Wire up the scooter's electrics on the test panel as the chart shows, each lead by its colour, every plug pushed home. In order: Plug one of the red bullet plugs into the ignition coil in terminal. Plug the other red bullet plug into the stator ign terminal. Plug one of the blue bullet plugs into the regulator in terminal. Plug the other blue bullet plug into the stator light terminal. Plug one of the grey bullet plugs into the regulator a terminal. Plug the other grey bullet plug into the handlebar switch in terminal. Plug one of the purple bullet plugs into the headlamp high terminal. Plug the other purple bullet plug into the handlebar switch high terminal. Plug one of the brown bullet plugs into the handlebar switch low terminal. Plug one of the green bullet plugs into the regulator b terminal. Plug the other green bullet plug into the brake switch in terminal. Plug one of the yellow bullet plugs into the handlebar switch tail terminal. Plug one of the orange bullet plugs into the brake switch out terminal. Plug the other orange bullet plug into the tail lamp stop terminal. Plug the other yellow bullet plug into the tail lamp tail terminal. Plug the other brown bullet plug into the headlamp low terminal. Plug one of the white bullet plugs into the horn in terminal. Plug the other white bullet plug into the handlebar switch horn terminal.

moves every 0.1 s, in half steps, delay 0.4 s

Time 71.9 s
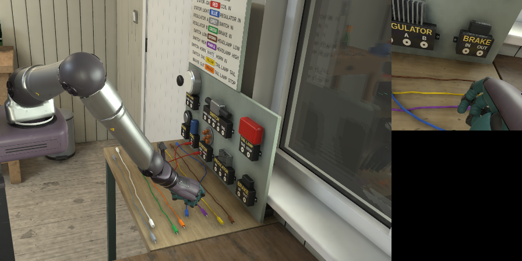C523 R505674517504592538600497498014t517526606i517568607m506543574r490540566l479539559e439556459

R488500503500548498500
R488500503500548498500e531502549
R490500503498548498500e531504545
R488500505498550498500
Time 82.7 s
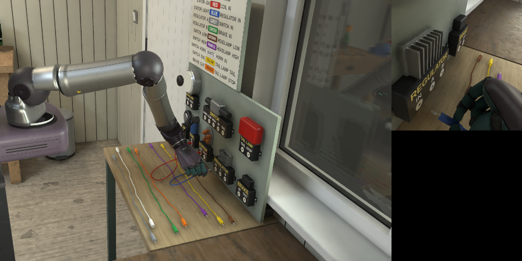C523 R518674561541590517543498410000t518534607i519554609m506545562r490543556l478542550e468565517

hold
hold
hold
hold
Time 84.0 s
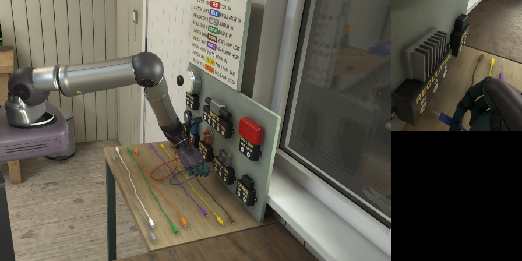C523 R520674561540590517542499409000t518534607i519554609m506545562r490543556l478542550e468566518

R504496502
R502492500
R500490500
R500490500
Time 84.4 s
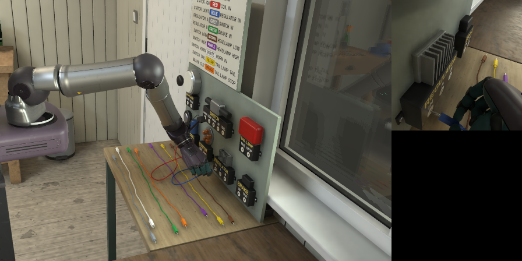C523 R522674562540590517542499409000t518534607i519554609m506545562r490543556l478542550e468567518

R500488500i501493495
R500488500t501504498i502492494
Rt501506497i502491493
Ri502490493
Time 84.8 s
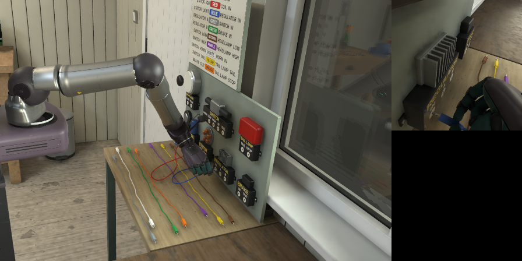C523 R523673563540590517542499409001t518534607i519554609m506545562r490543556l478542550e468567518

Rt501509495i500488492
Rt501508495i501490493
Rt501504497i501493496
Rt501505497
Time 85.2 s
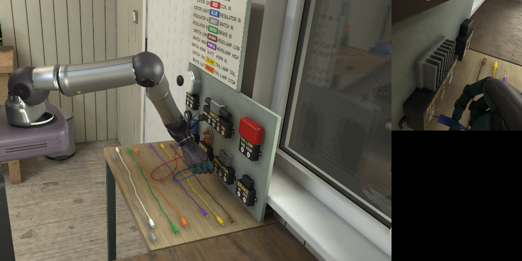C523 R523672562540590517542499409001t518533607i521554609m506545562r490543556l478542550e468566518

Rt501506496i501492494
Rt501504497i501493496
R500498500t501507496i502491494m500500501r500500501l500500501
R500498502t501509495i502489493
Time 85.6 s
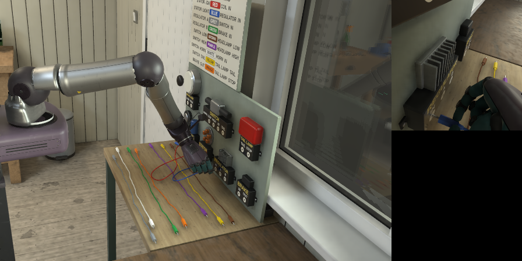C523 R523671563540590517542499409001t517533607i519554608m506545562r490543556l478542550e468566518

R502496504
R505496506t502512493i503487491r500500499
R507496507t502514492i503485490
R509498507t503516490i504484488
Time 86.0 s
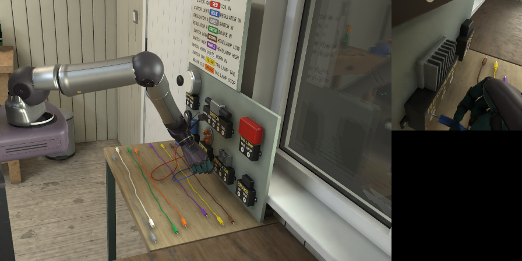C523 R523671563540590517542499409001t518533607i519554608m506545563r490543556l478542551e468566518

R511498509t503518489i504482487
R511498509t503520487i505480485
R513496511t503521486i505480484
R515494510
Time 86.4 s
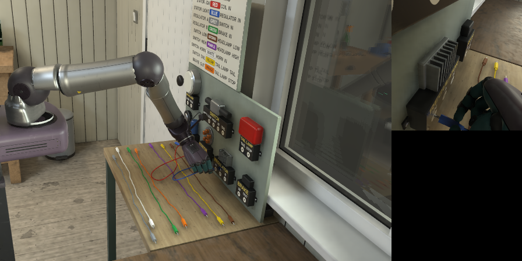C523 R524671563540590517542499409001t517533607i519554608m506545563r490543556l478542551e468566518

R517494512
R517494512
R515496512
hold
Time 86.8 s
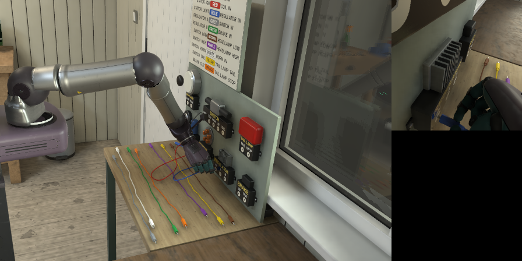C523 R525671564540590517542499409001t516534607i519554608m506545563r490543556l478542551e468567519

R511496511502500498500
hold
hold
R509496509
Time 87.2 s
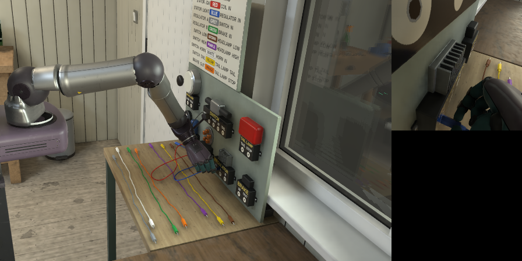C523 R526671564540590517541499409001t515534607i519554608m506545563r490543556l478542551e468567520

Rt505519487i504481486m500500499l500500499
R502498504t505515490i504484489
R496498498500500500500t503511494i502488493
R494498497t501504498i501496498m500500501l500500501
Rt500499500i500501500m500500501
R494498499t499497500i498503499
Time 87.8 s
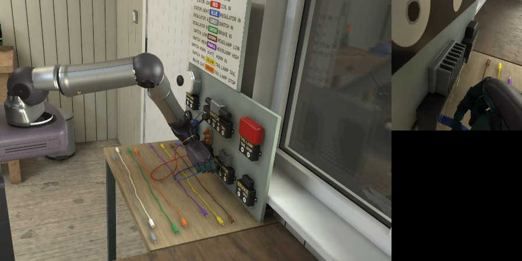C523 R526671564540590517541499409001t515534607i519555608m506545563r490543556l478542551e468567520

Rt500494501i499505499
Rt501495500i498509500m500499505r500498504l500500502
Rt502499499i499506500m500498507l501498505
Rt502502499m500498507r500498507l502497504
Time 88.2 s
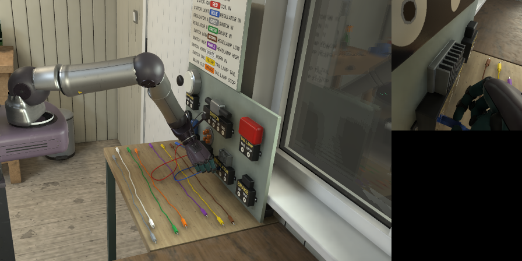C523 R526671564540590517541499409001t515534607i519555609m506545563r490543556l477542551e468567520

Rm500500506r500500504l501498504
Rt501501500i500499500r500500504l501499504
Rm500500502l500500503
R494492499m500500501r500500502
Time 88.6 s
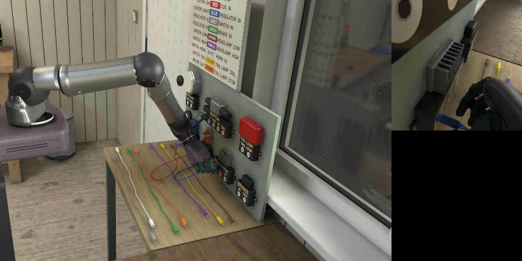C523 R525671564540590517541499409009t516529607i518564608m506543569r490541559l478540555e468566519

R487484495t500494500i499506500m500500501r500500502
R473474493t499491500i499509500
R457468496r500499501
R442470522500504502500e495480509
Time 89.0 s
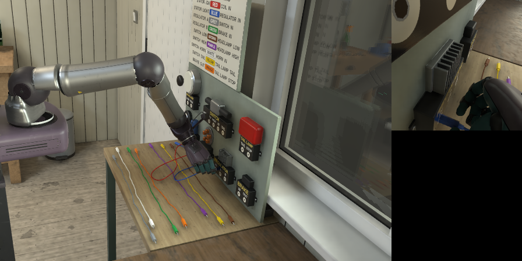C523 R525671564540590517541499409008t517531607i518563608m506543573r490541564l478539559e468566519

R431472554498508502500t500499500e498492534
R427482588498514504500
R427488608498516504500
R428494620499518506500
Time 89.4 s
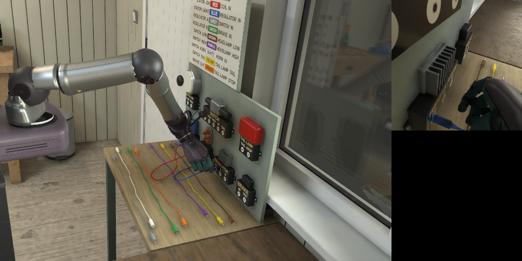C523 R522668563540590517541499409019t516523607i517571608m506543574r490541566l478539559e467563518

R427496622497518506500
R427496624496518504500
R427496622498518504500e480542613
R428494622498518504500e473544609
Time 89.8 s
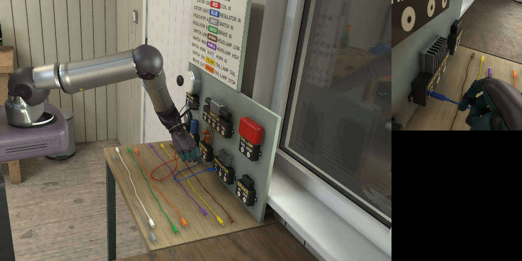C523 R511664575540591514535499406021t517522607i517572608m506543574r490540566l478539559e467563526

R430496620499516506500e467548608
R440500615498514504500
R451508606498512504500
R471516588500508502500
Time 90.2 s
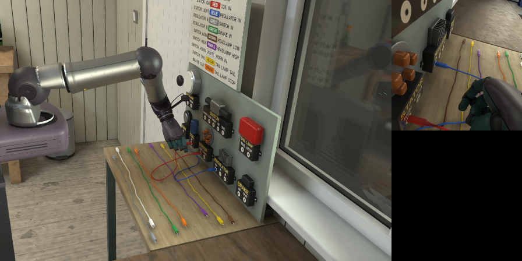C523 R499664595538592508525498403021t517522607i517572608m506543574r490540566l478539559e465568545

R489520568
R498516540
hold
hold
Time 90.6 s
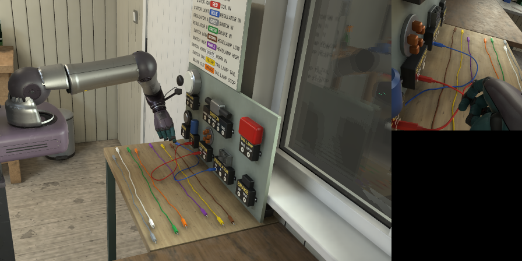C523 R488664614536593504517498401021t517522607i517572608m506543574r490540566l478539559e458576562

hold
hold
hold
hold
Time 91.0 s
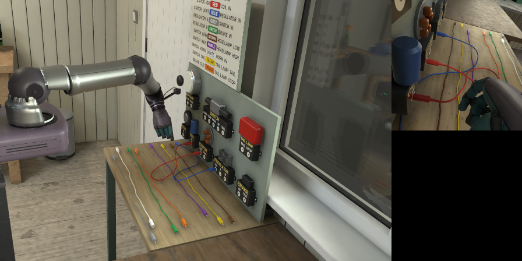C523 R487667624536593503515498401021t517522607i517572608m506543574r490540566l478539559e454581571

R502498496
hold
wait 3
B501504500
B502516500
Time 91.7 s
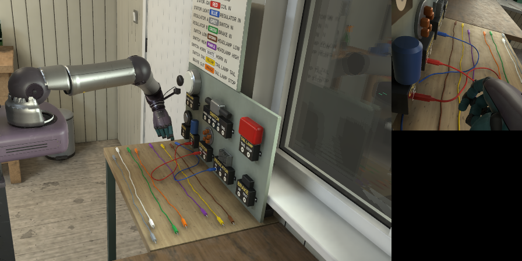C523 R487667623536593504515498401021t517522607i517572608m506543574r490540566l478539559e454581571

R498498500 B503530500
B504538500
B504534500
B503520500
hold
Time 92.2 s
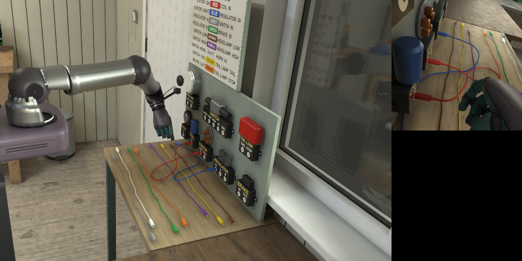C523 R486667625536593504515498401021t517522607i517572608m506543574r490540566l478539559e453581573

hold
hold
hold
hold
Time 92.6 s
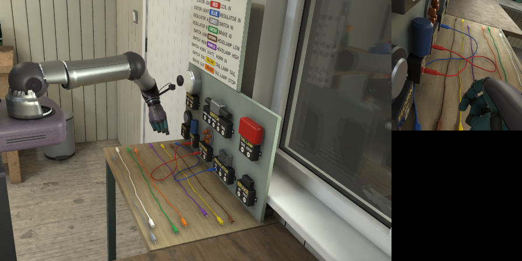C523 R480667639536593503515498401021t517522607i517572608m506543574r490540566l478539559e448581585

hold
hold
R510510503
R523522508500502500500
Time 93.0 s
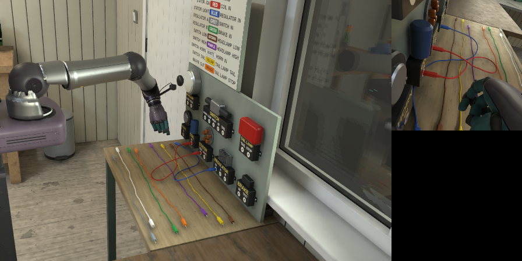C523 R481667637536593504515498401021t517522607i517572608m506543574r490540566l478539559e448581584

R536536514500504500500
R542542518
R542546518502504500500
R538548514502504500500
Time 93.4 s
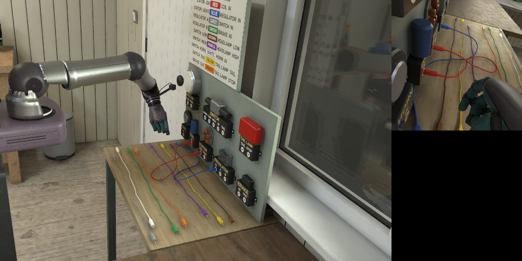C523 R481667637536593504515498401021t517522607i517572608m506543574r490540566l478539559e448581585

R529546509
R519542504
R510534501
R504528500
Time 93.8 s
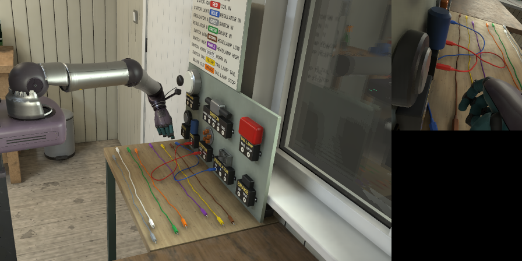C523 R488674641535593503513498401021t517522607i517572608m506543574r490540566l478539559e444589589

R502518500
R500512498
R500504498
hold
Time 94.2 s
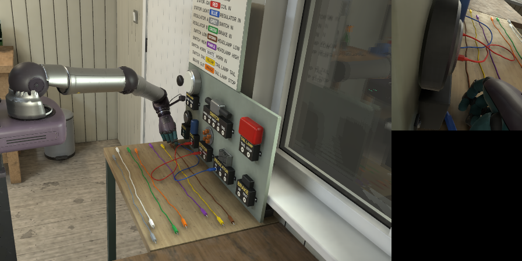C523 R492681642535594502511498401021t517522607i517572608m506543574r490540566l478539559e440598593

hold
Rt501505500i501494500
hold
Ri501494499
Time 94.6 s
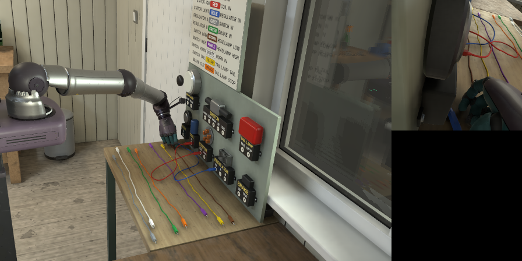C523 R492684642536593503512499401020t517522606i517572608m506543574r490540566l478539559e438600594

Ri500495499
Ri500495500
Rt500502500i501495500
Rt500503500i501495500
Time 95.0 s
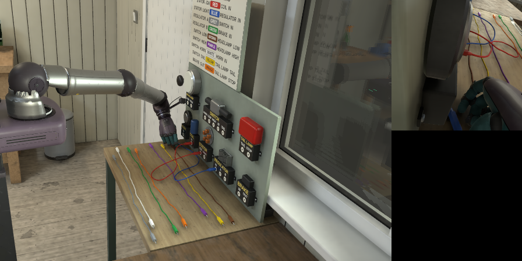C523 R492684643536593503512499401015t517525606i517568608m506543574r490540566l478539559e438600594

Rt500504500i501495500
Rt499505500i500495500
Rt500501500i500499500
Rt500502499i500498498m500500498r500500498l501500499
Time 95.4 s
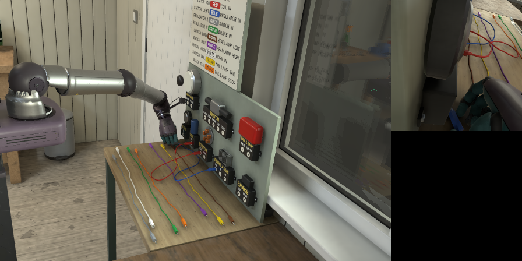C523 R492684642536593503512499401010t518527606i518562608m506543574r490540566l478539559e438600594

Rt500502499m500500497r500500497l501500497
R500496498t500504498i501496498m500500497r500500497
R500488498m500500497r500500497l501500497
R498478496t500503499i501496499m500500497r500500497
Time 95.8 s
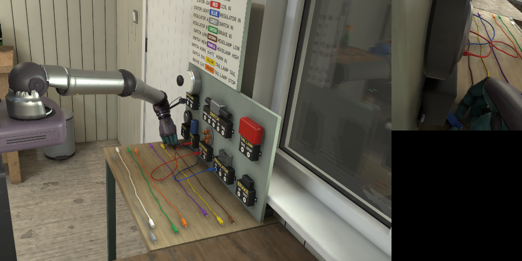C523 R492684642536593503511499401005t518530606i518558608m506543574r490540566l478539559e438600594

R493468495t500502500m500500497r500500497l501501498
R487462491t500500501i500498500m500500497r500501497l500501498
R479462488m500501498r500501499
R479468488r500502499
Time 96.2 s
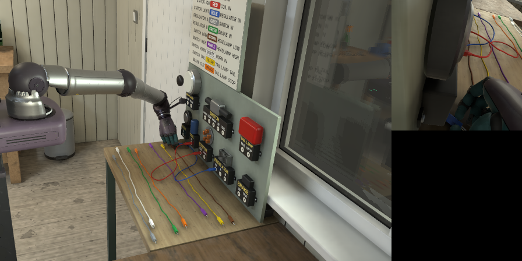C523 R492684642536593503512498401001t518533605i519556607m506543571r490540563l479539556e438600594

R483480492t500502499i500497499m500500501r500501500l500500501
hold
R498496496r500500501
hold
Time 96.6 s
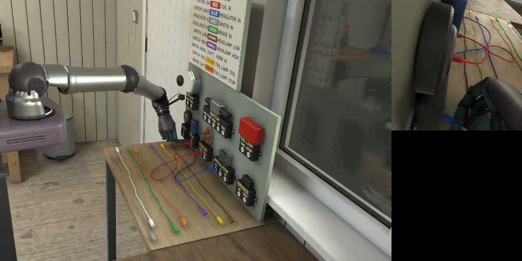C523 R490679642536593503512499401001t518534606i519556608m506544567r490540560l479540554e442594592

hold
R479496490
R460492480500502500500
R443490470500512500500
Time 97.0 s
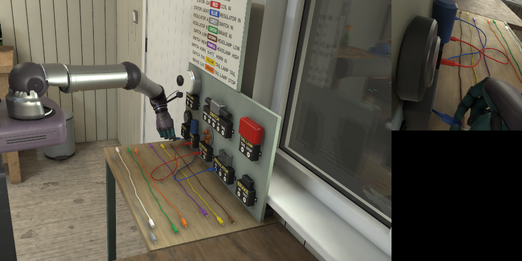C523 R488676641536593503511499401000t518534606i519555608m506544567r490541560l479540554e443592590

R440490464500524500500
R440494462500536502500
R442496462500544502500
R444498462500548502500t500502499i501496498
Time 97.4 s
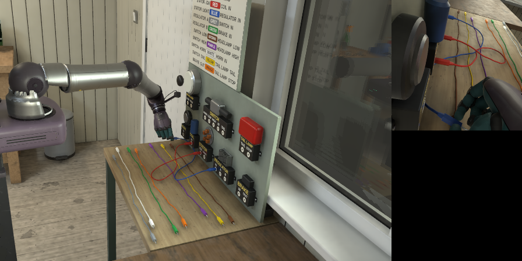C523 R485676639536593503511499401000t518534606i519555608m506544568r490541560l479540555e444590589

R446498462500550502500m500501499r500500499l500500499
R448498461500550502500t500503499i501495498m500501498r500501498l500501499e509500487
R448498461500550502500i501495497m500501498l500501498e509494489
R448500461500548502500t501504498m500500497r499501498
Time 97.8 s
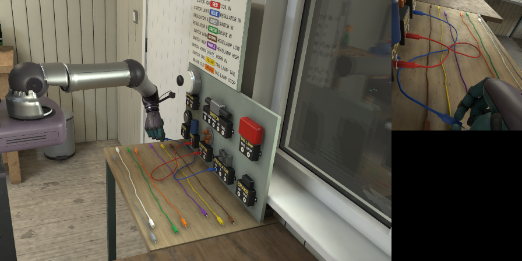C523 R475675633535593496491499400000t518534606i519555608m506544568r490541560l479540555e447588586

R448506463500548502500r499501498l500501498
R454522465500540502500m500500498r500501498
R461538470500528502500
R474544481500516502500t500502499i500497498
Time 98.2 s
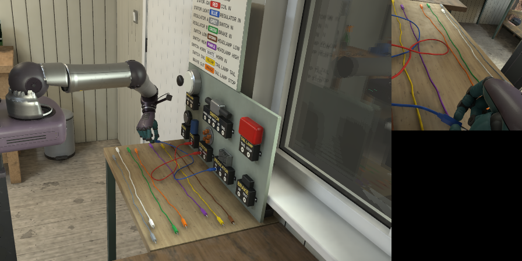C523 R466675627532594486463499407001t518534606i519555608m506545566r490542559l478541553e449588584

R485540488t500501499i500498499m500500501r500499500
R495526494t500501500i500499500r499500500
Rt500499500i500501500m500499500r499500500
Rt500496501i500503500m500500499r500501500
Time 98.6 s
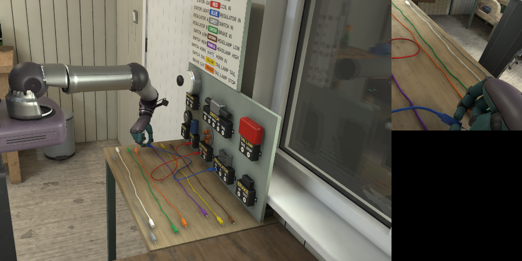C523 R459679621528594480445499417001t518534606i519555608m506545563r490543556l478542551e451590580

Rt500494501i500505500
Rt500492501i499510500m500500505r500500502l501498503
Rt500496500m500498507r500496504l500499503
Rt500499499m500499507r500499504l501498505
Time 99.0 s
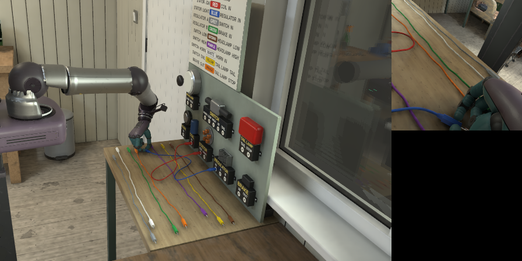C523 R458683620527594479443498418001t518534606i519556608m506544564r490543557l478542551e451593580

R500496498m500500506r500499502l500499503
R498484498t500501499r500500502
R498468498r500500502l500500502
R498448498m500500501r500500502
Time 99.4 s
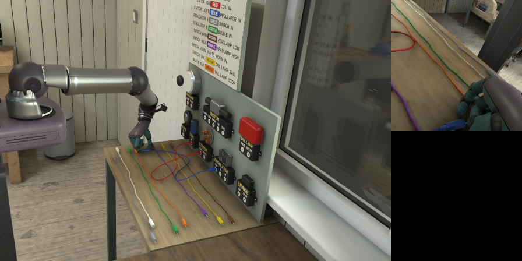C523 R458684620527594479443498418013t518526607i518565608m506543569r490541560l478541554e451593580

R500440496r500500502e508454495
R500450498r500500502l501500502
Rr500500502
hold
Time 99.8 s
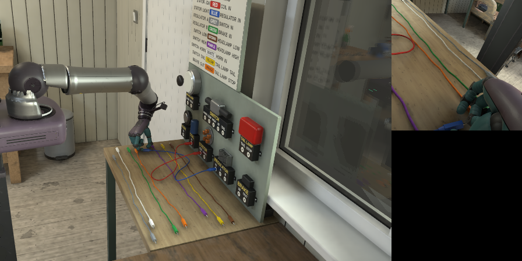C523 R458680620527594479443498418012t518527606i518566608m506543574r490541563l478539558e451591579

Rr500499501
hold
hold
hold
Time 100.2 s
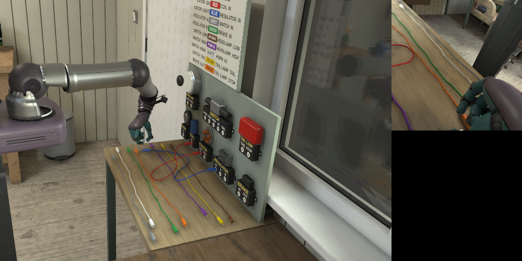C523 R458674620527594480443499418012t518527606i518566608m506543574r490541565l479539559e452586578

hold
hold
R500498496500484498500t499496500i499504499
R499496494500468498500
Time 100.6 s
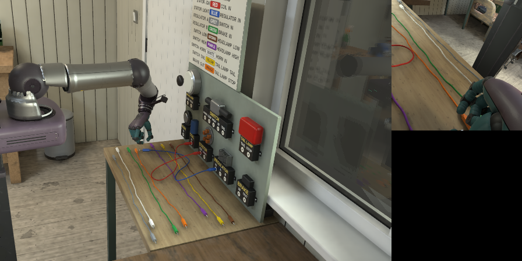C523 R458674620527594479443498418012t518527606i518566608m506543574r490540566l479539560e452586579

R497496494500456498500t499497500
R497496494500452498500i500501500
R498496496500452498500
R497496494500452498500
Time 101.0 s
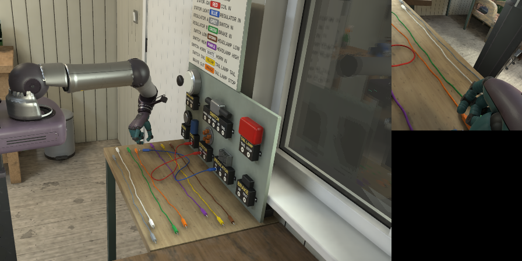C523 R458674620528594480446498416015t517525606i517568608m506543574r490540566l479539560e452585579

R497496494500452498500
R499496494500452498500
R499496494500450498500
R499496494500450498500
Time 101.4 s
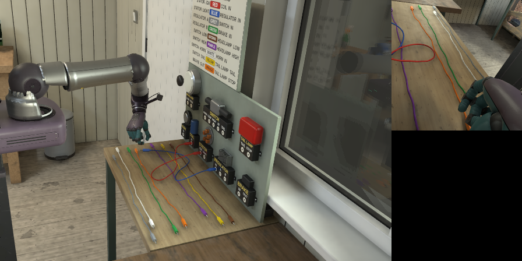C523 R458673620533594488471499404018t517524606i517570607m506543574r490540566l479539560e451581579

R499496494500452498500
R499496492500452498500
R499496494500452498500
R499496494500452498500
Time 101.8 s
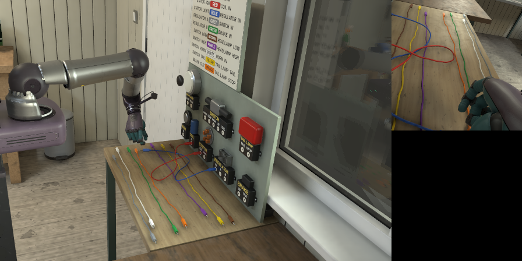C523 R458673620536593498498499400018t517524606i517570607m506543574r490540566l479539560e451577579

R499494494500452498500e504478485
R499496492500452498500
R501496492502452498500
R501496494502452498500
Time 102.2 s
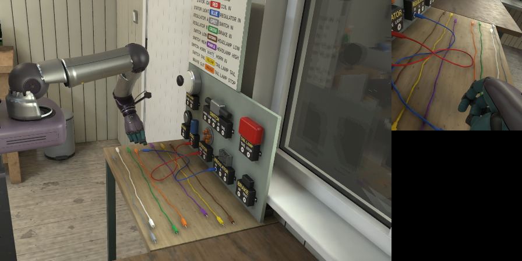C523 R458672620536593508526498404018t517524606i517570607m506543574r490540566l479539560e451572577

R501496494500450498500
R501496494500450498500
R501498492500450498500
R501500492502452498500
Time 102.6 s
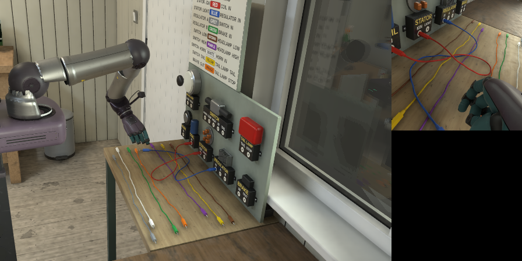C523 R458672619534592518552498414018t517524606i517570607m506543574r490540566l479539560e452568575

R501500492502452498500
R501500494502452498500
R503500494502452500500e508480465
R503500494502452500500
